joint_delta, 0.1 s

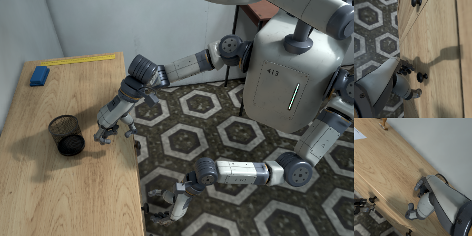R joints 50 49 -18 108 39 -108 49, 488 -315 294, 5 8 -100, 87 -50 0, 25, tips 16 19 106, 16 74 108, 6 44 74, -10 40 66, -21 39 59. L joints 41 -8 -52 68 20 -64 130, 511 -185 90, 18 -86 -48, -50 -50 71, 57, tips 15 -11 124, 21 -84 126, 4 -83 125, -12 -84 122, -28 -86 109. Torso joints 389. Camera 830 117 909, -59 -40 -71, -56 83 0

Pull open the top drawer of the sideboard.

Rt500500500i500500500m500500501r500500500l499500501 L538483473432528537510492t500495500i500504500m500505500r500505500l500504500
